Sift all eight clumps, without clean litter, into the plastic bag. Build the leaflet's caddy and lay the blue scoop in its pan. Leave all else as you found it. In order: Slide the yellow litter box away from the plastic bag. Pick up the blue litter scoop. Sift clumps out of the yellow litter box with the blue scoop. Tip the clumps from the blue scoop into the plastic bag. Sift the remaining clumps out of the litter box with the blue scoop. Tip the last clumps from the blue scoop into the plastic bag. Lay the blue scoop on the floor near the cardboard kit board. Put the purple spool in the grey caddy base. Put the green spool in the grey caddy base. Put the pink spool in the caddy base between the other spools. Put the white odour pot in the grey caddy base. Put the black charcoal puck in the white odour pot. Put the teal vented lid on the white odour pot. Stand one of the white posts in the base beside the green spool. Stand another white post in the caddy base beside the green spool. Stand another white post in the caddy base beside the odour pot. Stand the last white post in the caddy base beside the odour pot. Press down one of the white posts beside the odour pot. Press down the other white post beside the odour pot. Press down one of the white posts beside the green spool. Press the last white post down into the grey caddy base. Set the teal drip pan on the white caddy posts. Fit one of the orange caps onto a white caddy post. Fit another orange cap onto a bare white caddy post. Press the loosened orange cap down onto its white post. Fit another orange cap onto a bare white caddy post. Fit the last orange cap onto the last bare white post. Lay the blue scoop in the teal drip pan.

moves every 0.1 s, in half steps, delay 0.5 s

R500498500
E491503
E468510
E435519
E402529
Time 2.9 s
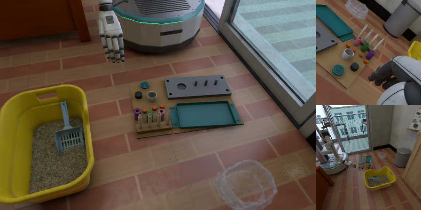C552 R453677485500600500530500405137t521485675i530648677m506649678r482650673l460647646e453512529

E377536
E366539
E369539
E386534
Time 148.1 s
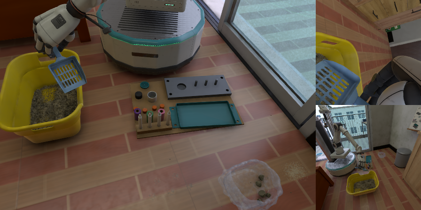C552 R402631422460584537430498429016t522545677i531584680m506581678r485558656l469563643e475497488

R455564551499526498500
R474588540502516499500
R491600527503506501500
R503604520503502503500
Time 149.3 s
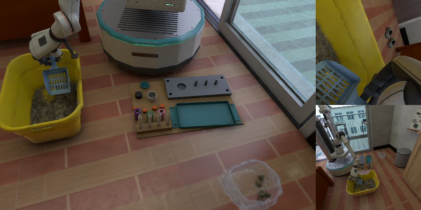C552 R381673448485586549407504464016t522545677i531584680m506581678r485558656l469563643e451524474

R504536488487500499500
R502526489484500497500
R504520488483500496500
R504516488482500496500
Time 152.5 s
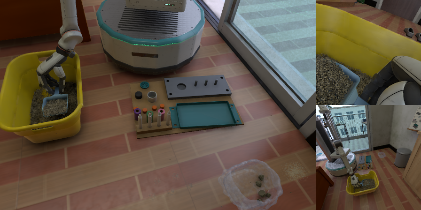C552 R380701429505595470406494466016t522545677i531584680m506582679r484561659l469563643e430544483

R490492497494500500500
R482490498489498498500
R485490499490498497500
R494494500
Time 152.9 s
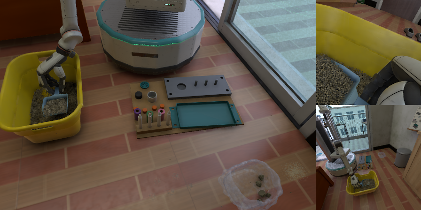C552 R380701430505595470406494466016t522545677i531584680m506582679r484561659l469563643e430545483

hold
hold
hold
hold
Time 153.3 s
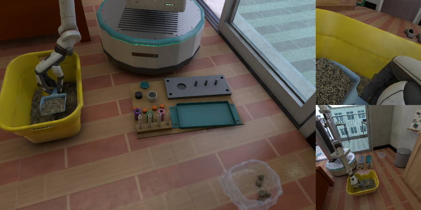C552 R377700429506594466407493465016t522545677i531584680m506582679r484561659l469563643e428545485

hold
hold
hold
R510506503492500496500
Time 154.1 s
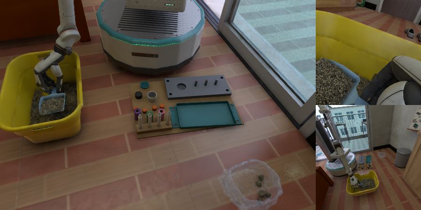C552 R377700429506594465407493465016t522545677i531584680m506582679r484561659l469563643e428545485

R544500514497500499500
R506500500
R452500486
R493496498
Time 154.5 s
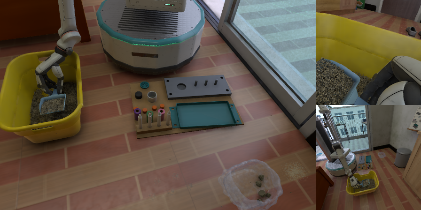C552 R375702428508591459406493465016t522545677i531584680m506582679r484561659l469563643e425550487

R556494518503500501500
R510494505
R438494483504500500500
R487490499507500502500
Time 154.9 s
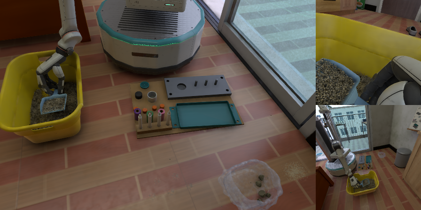C552 R376702428508590458406493466016t522545677i531584680m506582679r484562659l469563643e425549487

R567486524510500503500
R518488513512500504500
R431486487512500504500
R484480502511500502500
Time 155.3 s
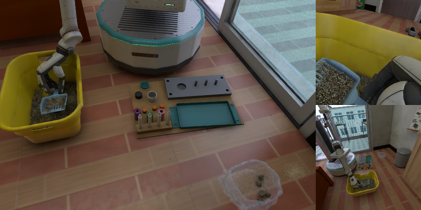C552 R376702428508591459406493466016t522545677i531584680m506582679r484562659l469563643e426549486

R570476527514500503500
R516478513515500505500
R424480486514500503500
R481480501511500502500
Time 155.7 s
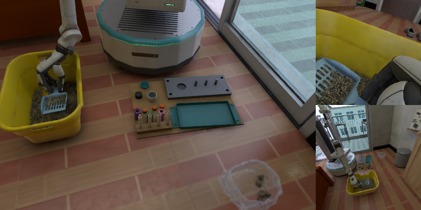C552 R373700429506594467406494465016t522545677i531584680m506582679r484562659l469563643e427546486

R585482528510500503500
R559484521510500503500r501496496
R477486496510500503500r502493494
R458490490r502491492
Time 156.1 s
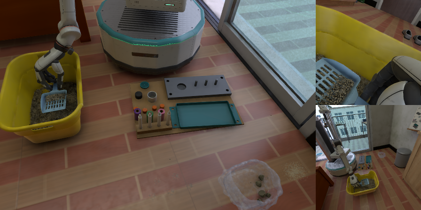C552 R375696431503597475407494465016t522545677i531584680m506582679r484562660l469563643e431540484

Rr501496497
Rr500502502
R502498499
hold
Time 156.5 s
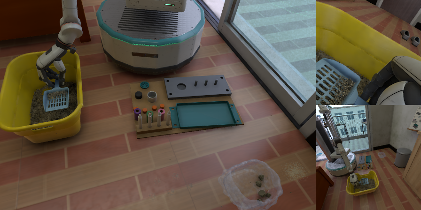C552 R378693433501599483407495465016t522545677i531584680m506581678r484559656l468563643e434535483

hold
hold
hold
hold
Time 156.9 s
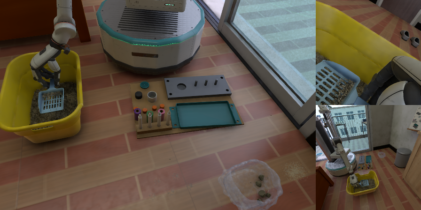C552 R376692433502599484407496464016t522545677i531584680m506581678r485556655l468563643e433535484

hold
hold
hold
hold
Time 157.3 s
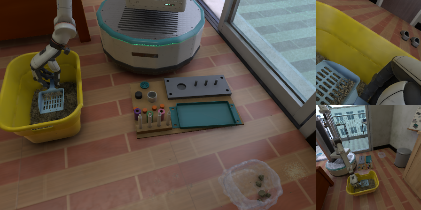C552 R376692433502599484407496464016t522545677i531584680m506581678r485558656l469563643e433535484

hold
R506488500509502501500
R513480501518502504500
R518472497522500509500
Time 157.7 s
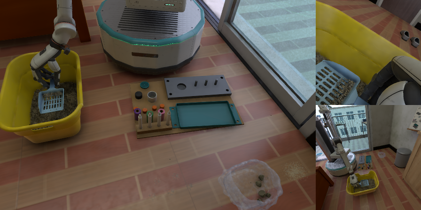C552 R376692433502599484407496464016t522545677i531584680m506581678r485558656l469563643e433535484

R523472498528498511500
R522472496531498514500
R526472495531498514500
R528472489533498513500
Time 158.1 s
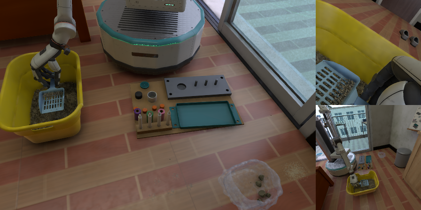C552 R377691433500600490406497465016t522545677i531584680m506581678r485558656l469563643e436533482

R529474487535498513500
R530488484533498509500
R529506481528500507500
R518528480518502502500
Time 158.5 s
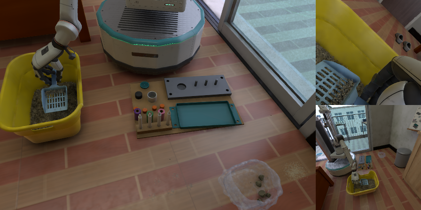C552 R381686434492599508407496464016t522545677i531584680m506581678r485558656l469563643e442529478

R508542482505502496500
R503550486498500494500
R502550489495500498500
R503540486490500497500
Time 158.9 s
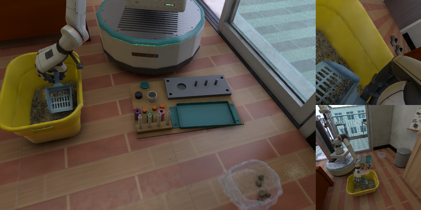C552 R387683431484593532407497462016t522545677i531584680m506581678r485558656l469563643e453531469

R503528480486500497500
R504520477483500496500
R506518476482500496500
R504516477483500496500
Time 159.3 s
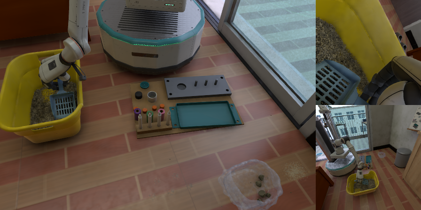C552 R389693428487593534407500463016t522545677i531584680m506581678r485558656l469563643e452540465

R505514479486500497500
R503508486489500500500
hold
hold
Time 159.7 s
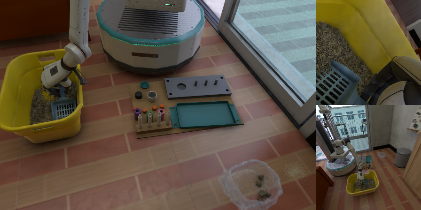C552 R389698423490596525407500463016t522545677i531584680m506582678r485558656l469563643e451543464

hold
hold
hold
hold
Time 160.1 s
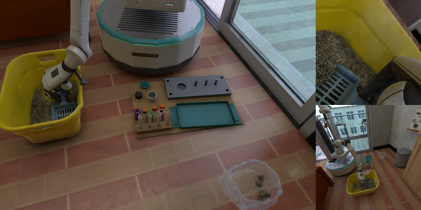C552 R390701420491598517407498463016t522545677i531584680m506582678r485558656l469563643e450545464

R500502496495500498500
R500508494490500497500
R501514491489500498500
R501514491488500496500
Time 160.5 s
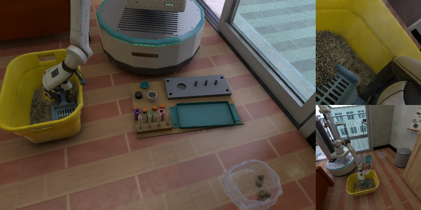C552 R390701420491598517407498463016t522545677i531584680m506582678r485558656l469563643e450545464

R502514489486500497500
R501512491486500497500
R500506496488500496500
R500498500489500493500
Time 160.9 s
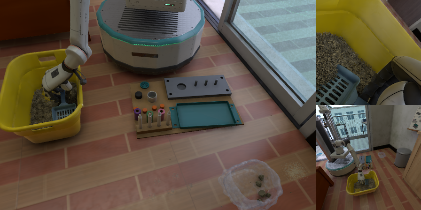C552 R390703418493599512407497463016t522545677i531584680m506582678r485558656l469563643e449546465

R499494503489500493500r500501501
R500492504489500493500r499503503
R499492503489500493500r499506505
R498492501487502494500r498508507
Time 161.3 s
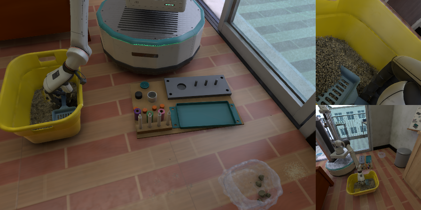C552 R391706416495600504407497463016t522545677i531584680m506581678r485558656l469563643e447548465

R498494501486502492500r498509507
R499494503486500490500r498509507
R499494503486500490500r498510507
R498494501486500490500
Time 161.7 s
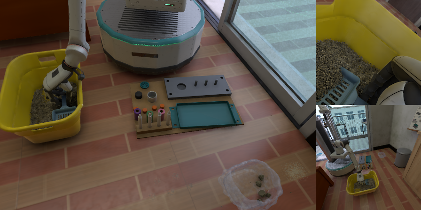C552 R391705417500600496407499463016t522545677i531584680m506581678r485558655l469563643e444547468

R498496501485498489500
R498496501483498489500
R500496500483500489500
R499494498486500490500
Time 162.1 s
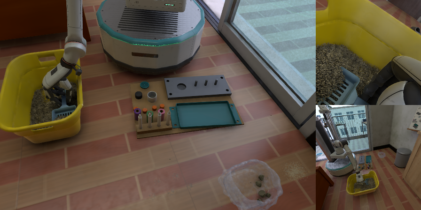C552 R391705417505599489407501464016t522545677i531584680m506582678r485560657l469563643e442546470

R492492490486500497500
R482488479486502503500
R475484473488504507500
R474482471488504509500
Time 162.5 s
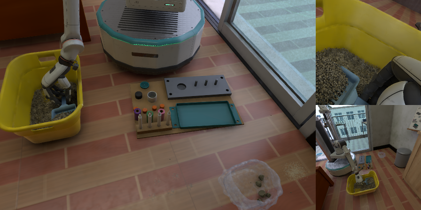C552 R391705416513597479407504463016t521545677i531584680m506582679r484562658l469563643e438546473

R476484475491502510500
R480486480493502509500
R489490487
hold
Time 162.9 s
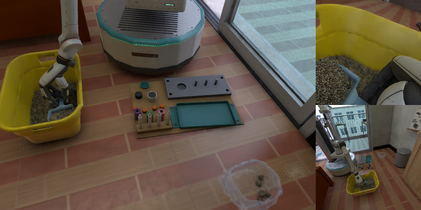C552 R388703413513595470407502463016t521545677i531584680m506582679r484563659l469563643e436547475

R501498502
R501498502498500501500
hold
hold
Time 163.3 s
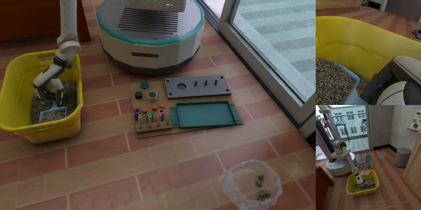C552 R383700407507593465406494465016t521545677i531584680m506582679r484563659l469563643e436549474

hold
hold
hold
hold
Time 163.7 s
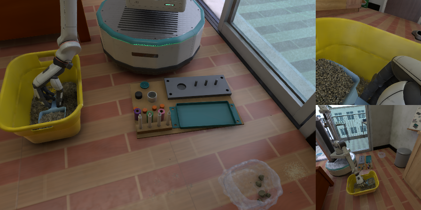C552 R383700407506593465406493465016t521545677i531584680m506582679r484564659l469563643e436549474

hold
hold
hold
hold
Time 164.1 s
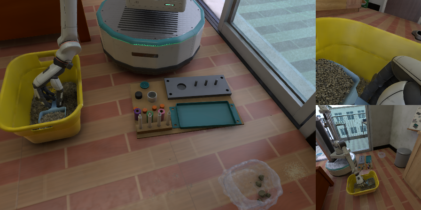C552 R383701407506593465406493465016t521545677i531584680m506582679r484564659l469563643e436549474

hold
hold
hold
hold
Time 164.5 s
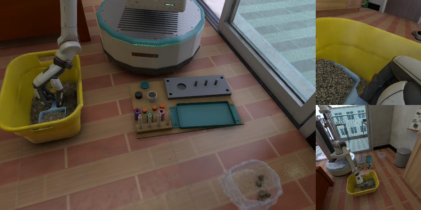C552 R383701407506593465406493465016t521545677i531584680m506582679r484564659l469563643e436549474

hold
hold
hold
hold
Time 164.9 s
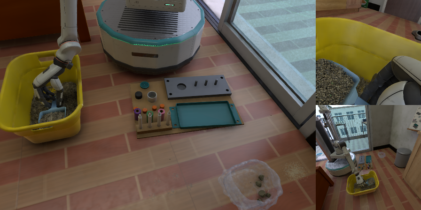C552 R383701407506593465406493465016t521545677i531584680m506582679r484564659l469563643e436549474

hold
hold
hold
hold
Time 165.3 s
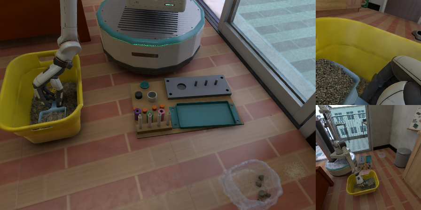C552 R383701407506593465406493465016t521545677i531584680m506582679r484564659l469563643e436549474

hold
hold
hold
hold
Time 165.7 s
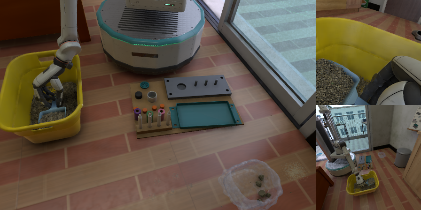C552 R383701407506593465406493465016t521545677i531584680m506582679r484564659l469563643e436549474

hold
hold
hold
hold
